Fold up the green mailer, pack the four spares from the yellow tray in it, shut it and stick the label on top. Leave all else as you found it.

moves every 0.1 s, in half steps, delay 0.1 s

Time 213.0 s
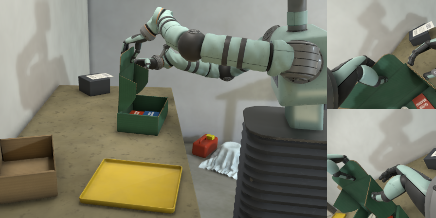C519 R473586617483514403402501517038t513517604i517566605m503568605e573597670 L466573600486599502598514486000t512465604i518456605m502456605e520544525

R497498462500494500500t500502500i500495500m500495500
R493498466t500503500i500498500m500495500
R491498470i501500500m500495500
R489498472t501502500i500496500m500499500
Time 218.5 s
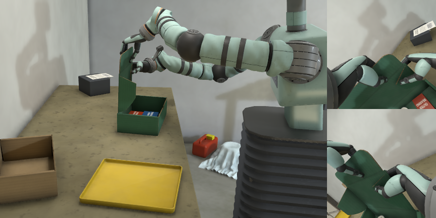C519 R467586604487514402401500514004t513533603i519549604m503550604e565597663 L465573599486599502598514486000t512465604i517456605m501455605e520544524

Rt504528484i498480490 L510510502t500501500i501500500m500499500
Rt504530483i499478489m500492496 L508512500500500498500i502499500
Lt501502500i501499500m500499500
L502504500t501503500i500499499m500499499
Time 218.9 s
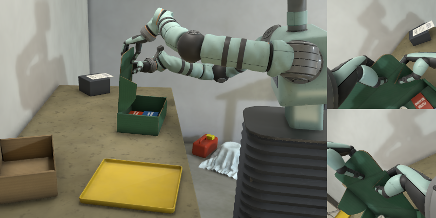C519 R467586604487514402401500514003t513533603i518548604m504550604e566597663 L467574599486599502598514486001t511466604i517453605m500453605e520545524

Lt500505500i500497499m500496499
Lt501510501i500490500m500490500
Lt501515501i501483500m502484500
Lt501518501i501480500m501482500
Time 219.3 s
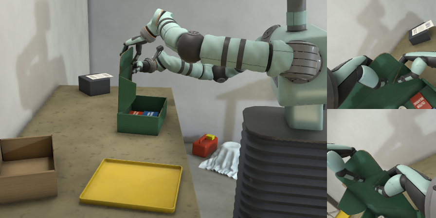C519 R467586605487514402401500514003t513533603i517549604m504550604e565597663 L467575600486599502598514486011t512471604i517448605m500448605e520545525

Lt500515500i501487500m502487500
Li500495500m502494500
hold
hold
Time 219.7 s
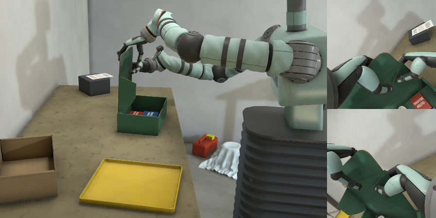C519 R467586605487514402401500514003t513534603i517549604m504550604e565597663 L467575600487599502598514486046t512489605i518430605m502430605e520545525

hold
R502502496 L502496496
R502508496
L502494498
hold
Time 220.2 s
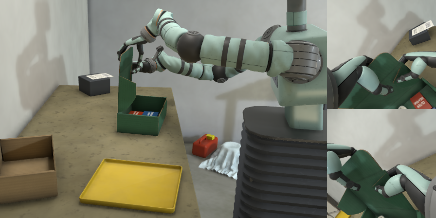C519 R467586605486514402401499514003t514534603i517549604m504550604e565597662 L467575600486599502598514486048t512491604i517430605m503430605e520545524

R500508496 L500496498
hold
R506506494502500502500
R514506494504500508500 L502496498
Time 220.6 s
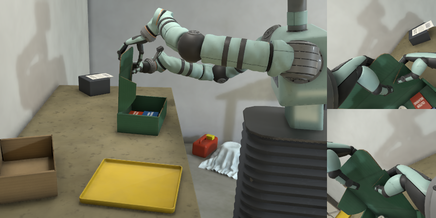C519 R467587605486513402401499514003t514534603i518549604m504550604e565598662 L467574600486599502598514486048t512491604i517430605m503430605e520545525

R524508491506498516500 L502494498
R532512491507496522500
R540516489509494528500 L502494496
R542520489509494530500 L500492496t501500500
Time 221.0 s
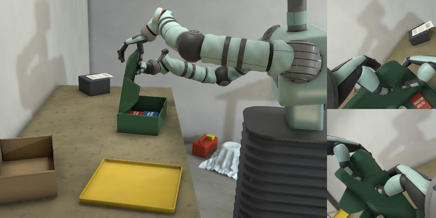C519 R471587604486515402402487512003t514534603i518549604m504550604e569602661 L467574600486599502598514486048t512491604i517430605m503430605e520545525

R544524487509494530500i499477489m500489495 L498484490500500502500
R546530487511492532500 L495470482t501492500
R544536487511492530500 L493450472t500486500
R540540487511492526500t502519487i498468486 L489432462t499481500
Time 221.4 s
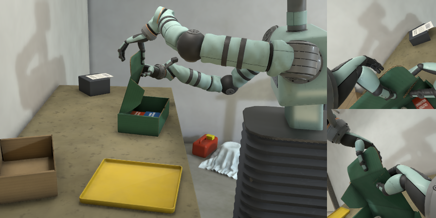C519 R480590603485517403409460507003t516543600i518559607m504558606e578613654 L468570598486599502598515485062t515505604i517430605m503430605e519542522

R530540489509492520500 L497438460t498480499
R516534492506494516500i498471487 L507450462500500502500t499484499
R506524494506496512500t503526484i497476489m500486495 L525470469502500504500t499499500
R506512496504498506500t506527483i497478490 L545488479502500506500t500505501
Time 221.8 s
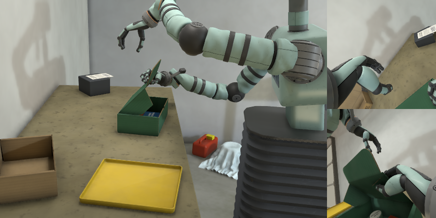C519 R486596602486519403416447502004t512537602i519551605m504555605e581617649 L468559591484599502598516486043t513485603i517430605m503430605e519538517

R508506498502498502500 L560502484500500508500t500506501
L566514488500498510500
R504498498 L560528490500498510500t500502500
L552538491500500508500
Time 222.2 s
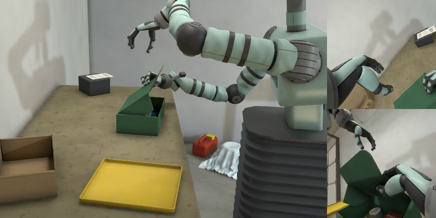C519 R487598601486520403417444500003t511537602i520550605m504555606e582618648 L479560588478597503597522486047t513490604i517430605m503430605e519537509

Rt508527482m500485493 L546544491502500508500
L542546493502500508500
L538544495500500508500
L532540495500500508500
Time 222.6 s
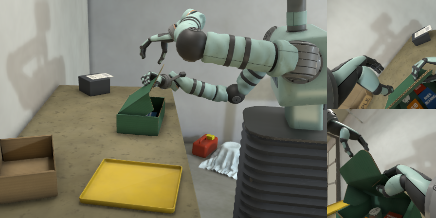C519 R487598601486521403417444500003t512537602i520550605m505555606e582618648 L488569586471596505595529487048t513491604i517430605m503430605e518540506

Rt509528482 L526530495500500506500
L516524496
L514524496500500502500t500496500
Rt511529481i496481490m499486494 L520528493
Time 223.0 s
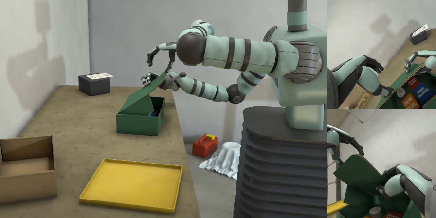C519 R487598601486521403417444500003t511536602i520549605m505555605e582618648 L494576586467594505593533487053t513495604i517430605m503430605e518543506

L526536493500500504500t500493500
L526546493500500506500t500493500
L520546495500500506500t500493500
L512544498500500506500t499495501
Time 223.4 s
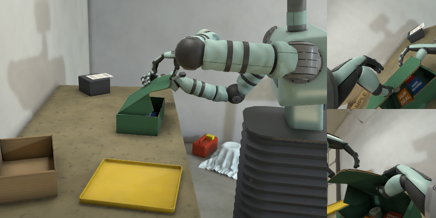C519 R487598601486521403417444500004t511536602i520549605m504555606e582618648 L499583585465593505592536487049t513492604i517430605m503430605e518547507

Rt511530480 L502542498500500506500
L494538498500500506500
L486532498500500506500
L480528501500500506500t499500500e500514500
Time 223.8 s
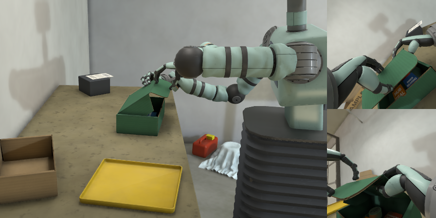C519 R487598601486521403417444500004t512536602i520549605m504555606e582618648 L500592585461592506591539487045t513488605i517430605m503430605e518553508

Rt513529481 L474526503500500504500m500499501
Rt508527484i496480490 L472524503500500502500t502499500i501497501m500498501
L472522501500498500500
L474520501500498500500t504496500i501493502m500496502
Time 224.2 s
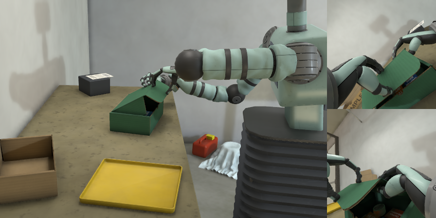C519 R486599602486521403417444500003t506535602i520546604m503555606e582618648 L496596585457590507589544487046t509493605i517436604m503433604e518555507

L482514503t505499500i501495502m500499500
Rt515527485 Lt504495500i501499501m500502499
L494506500t504490500i501502500m500505499
L496506500t504487500i501502500
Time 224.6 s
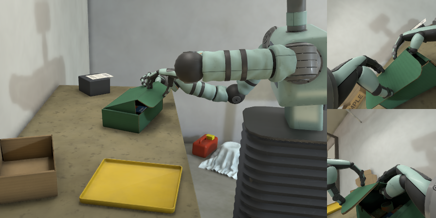C519 R486599602486521403417444500000t500536601i519543603m504555605e582618648 L493597586456589507589545487049t509496604i517439604m503430605e518556507

Lt504488500
R504490496 L498498504498506488500t504491501i500497502m500498501
R500490498 L500490506495512476500t504500502i501487503m500489501
R498490498 L494480506493512472500t503508500i501478501m500483500
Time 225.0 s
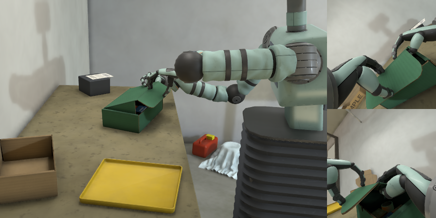C519 R486599602486521403417444500000t500536600i519543603m504554605e582618649 L493597586459591507590542486047t509496604i517439604m503433605e518555507

R496490500 L484472504493510470500t503512500i501480500m500485500
R496492500 L478466505493510470500t502512498i501476497m500491499
R498492500 L472466505493510472500i502475496
R496494502 L470470507493508472500t500502500i502483496
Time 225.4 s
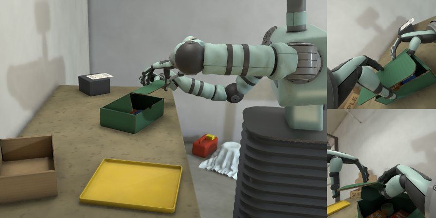C519 R485598603486520403417444500002t502534602i519545603m504554605e581617649 L491592587480598504595521476072t513505605i517425607m503416606e518549504

R494496504 L470470507493508472500t500499501i500499500
R494498506t514530483m500489495 L470476507493510474500t499495501i500505501
R494498506 L468482507493510474500t499492502i500505502
R494496506 L470490505491508474500t498491503i500503501
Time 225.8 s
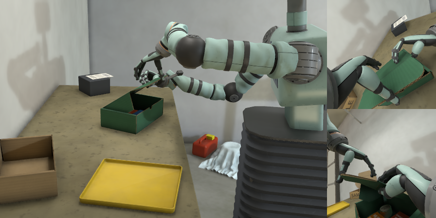C519 R483597604486520403417444500003t503534602i519545604m504553605e579616649 L485587588501600499595499469081t514513602i518412604m503415605e518545507

R496496506 L474498505489508474500t498489503
R500498506 L482502505489506474500t497487504
R502498502 L490506500491502474500t497484504
L496510498491502474500t497483504
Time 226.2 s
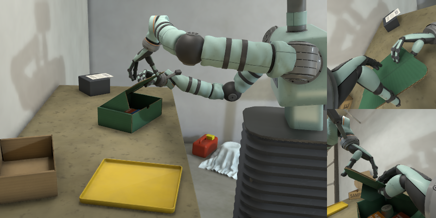C519 R482597605486520403417444501003t503534602i519546604m504554605e578615649 L481587590522597491591477465081t514514602i518415606m503415605e518544515

L498510498489500476500t497482504
Rt512529483i497482490 L498508498492500484500t497481504
Lt497480504
Lt498479504
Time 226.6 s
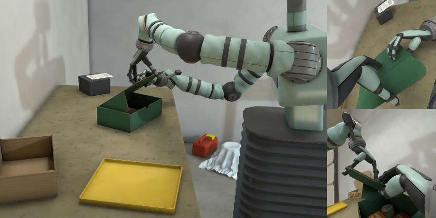C519 R482597605485520403417444501003t503534602i519546604m504554605e578615649 L481588590538591485585459466081t513513602i518415606m503415605e519545522

Lt498478504
Lt498477504
Lt498476504
L506492498t498476504
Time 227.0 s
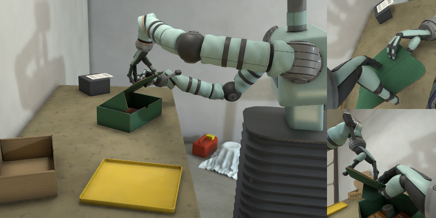C519 R482597605485520403417444501003t502534602i518546604m504554605e578615649 L481588590538591485585459466081t513511603i518415606m503415605e519545522

L516482498500502500500t499475504
L512478500500506500500
L504478502500508502500
Rt512529484m500489496 L494482508500508502500t501489501
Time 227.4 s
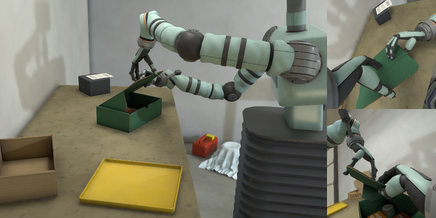C519 R482597605485520403417444501003t502534602i518546604m504554605e578615649 L483585590538591484584459464069t511497606i518415606m503415605e519542522

L486486510500510500500t501493501
L482494513500510500500t502496500
L482506515500508502500t502497500
L484516512500506502500t502496500
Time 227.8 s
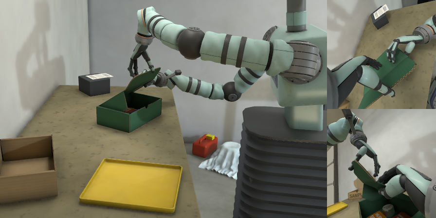C519 R482597605485520403417444501003t502534602i518546604m503554605e578615649 L481583592537591482581459458071t511499606i518415606m503415605e520542526

L490522506500506500500t503493501
L496524500t503489502
L504524496
L510522492498500500500t501482504
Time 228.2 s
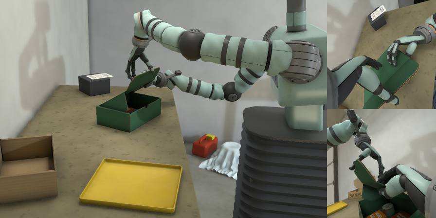C519 R482598606485520403417444501003t500534601i518545603m503554605e578615649 L478586594537591480579458455081t513513602i518415606m503415605e521545530

L512522492t501479505
L510524492500498502500t501476505
L506524492502498506500t501474506
Rt517529484i499484491m501487494 L504518494t501470506
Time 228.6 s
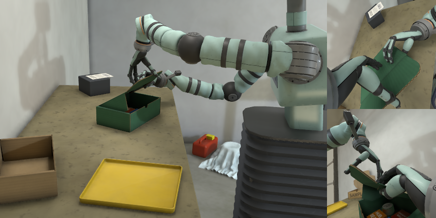C519 R482598606485520403417444501002t499534601i518545603m503554605e578615649 L481590593537591479579458455081t513517601i518415606m503415605e520547527

Lt501468506
Lt500475506m500501500
Lt500482505i500505501m500504500
Lt500486505m500504501
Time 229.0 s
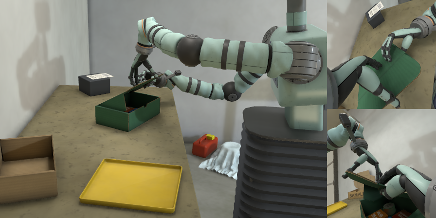C519 R482598606486520403417444501002t498535601i517545603m504553605e578615649 L481592593535591480579459455081t512516601i518415605m503414605e520548525

L500502498t501486505
L504496496
L512488494t501485505
L516480494
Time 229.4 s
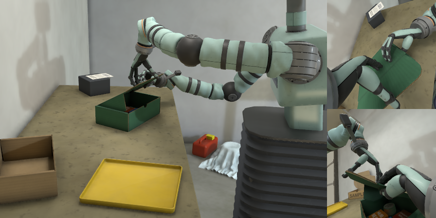C519 R482597606486520403417444501002t498535601i517545603m504553605e578615649 L481591593535592480580460455081t512518600i518419606m503417605e519547525

L520472491
L520466491t502496501i500496499m500497499
L518464491
L512470492500498500500i500496499
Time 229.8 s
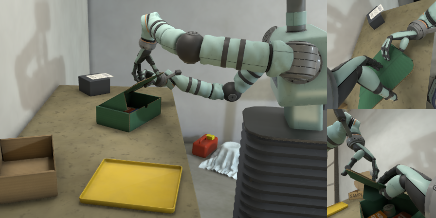C519 R482597605486519403417444501002t499534601i517546603m504553605e578615649 L485586592535592480580460455074t512505604i518419606m503417606e519544522

L506484494
hold
hold
R502496496502500500500 L502492496
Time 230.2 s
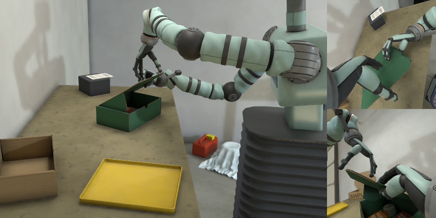C519 R482597605486520403417444501002t499534601i517545603m504553605e578615649 L486583591535592480580460456078t513506604i518415605m503415605e519542521

R500496496 L502488494
R502496496504498500500 L504486494
L506488496
L504490496
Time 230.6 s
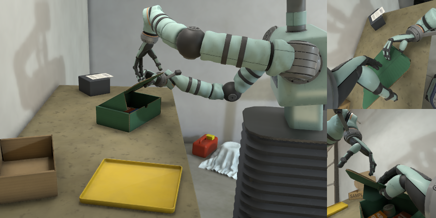C519 R482597605486520403417444501002t499534601i517545603m504553605e578615649 L486581590535592480580460456078t513506604i518415605m503415605e519541520

Rt516529484i500483491m500489495
hold
hold
L494502502500500498500
L484510506498500496500
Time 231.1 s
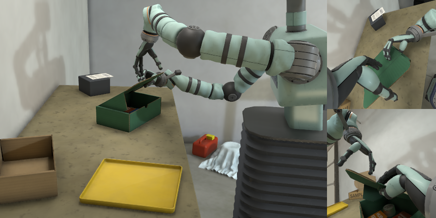C519 R482597605486520403417444501002t500534601i517545603m505553605e578615649 L486580590535591480580460456078t513506604i518415605m503415605e519541520

L474518513498502496500
L468524515498502496500
L474528513496500494500
L482528509
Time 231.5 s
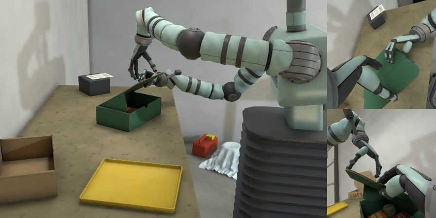C519 R482597605486520403417444501002t500534601i517545603m505553605e578615649 L480585593539590478578456456078t513506604i518415605m503415605e521543529

L494522502500500498500
R502496496 L504514496500500502500
L510510492504500510500
L514510490508500516500
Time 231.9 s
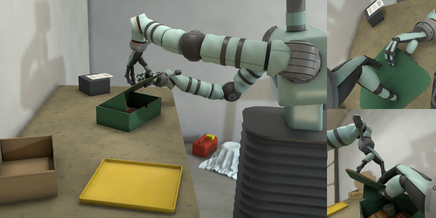C519 R482597605486520403417444501002t500534601i517545603m505553605e578615649 L478590595541588477577453457079t513506604i518415605m503415605e522546534

L516512488508500514500
L514512490506500510500
Rt514529484m499489496 L510514494506500510500
L508512496506500510500m500500501
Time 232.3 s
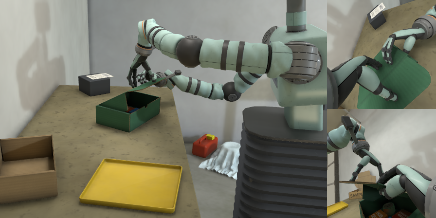C519 R482597605486520403417444500002t500534601i517545603m505553605e578615649 L480593593531593482581464455079t514507604i518415605m503415605e519548524

L508512496506500510500t499499501
L506510496506500510500m501500501
L506508496
Lt498498500
